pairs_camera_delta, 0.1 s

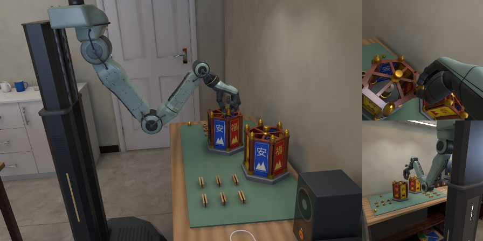R 232 -53 1458, 11 92 39, 98 -16 10, 11, tips 20 40 148, 32 70 150, 8 72 149, -13 52 67. Base. Camera 774, -7 -92 -38

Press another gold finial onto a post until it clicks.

position x=-3 y=+8 z=+2 rotation rx=+0.0 ry=+0.2 rz=-0.5 grip=-11 thumb thumb_x=+1 thumb_y=+20 thumb_z=-7 index index_x=-2 index_y=-11 index_z=-4 middle middle_x=+0 middle_y=-11 middle_z=-5 ring ring_x=+0 ring_y=+0 ring_z=+0 | base forward=+0 left=+0 turn_left=+0.0
